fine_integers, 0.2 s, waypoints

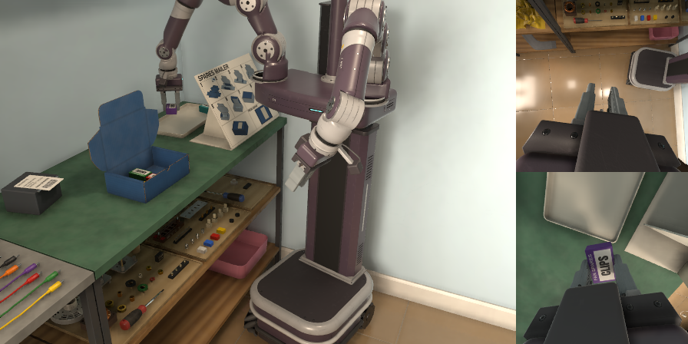R 211 -544 136, -8 -8 -99, -73 68 0, 39. L 532 270 211, 3 -49 -87, -100 0 -4, 25. Base. Camera 1357 844 731, -69 -58 -44, -64 77 0
21131,-54377,13586,12102,-27890,633,3850,53238,27039,21150,19445,-19581,5429,2456,0,0,0

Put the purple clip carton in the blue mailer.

24758,-48648,14400,14765,-26677,659,2809,53224,27078,21150,19442,-19587,5436,2456,-14,-25,5
